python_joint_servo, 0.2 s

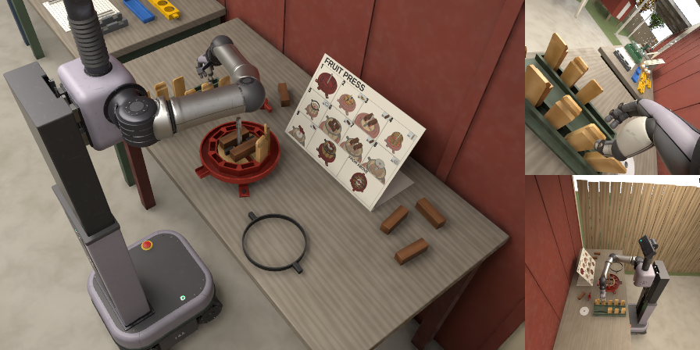R joints 90 20 80 96 -80 -44 -19, 428 141 145, 0 0 -100, 1 100 0, 30, tips 13 18 105, 20 61 105, 5 60 105, -8 34 55. Torso joints 826. Base. Camera -222 -1059 1245, 38 52 -77, 81 -59 0
arm.servo_j([1.570, 0.348, 1.394, 1.677, -1.397, -0.771, -0.326])
arm.gripper.move(0.030)
arm.move_thumb(0.013, 0.018, 0.105)
arm.move_index(0.020, 0.061, 0.105)
arm.move_middle(0.005, 0.060, 0.105)
arm.move_ring(-0.008, 0.034, 0.055)
torso.move(0.826)
base.move(0.000, 0.000, 0.000)

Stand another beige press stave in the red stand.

arm.servo_j([1.557, 0.345, 1.385, 1.669, -1.403, -0.761, -0.335])
arm.gripper.move(0.028)
arm.move_thumb(0.013, 0.019, 0.105)
arm.move_index(0.020, 0.060, 0.105)
arm.move_middle(0.005, 0.059, 0.105)
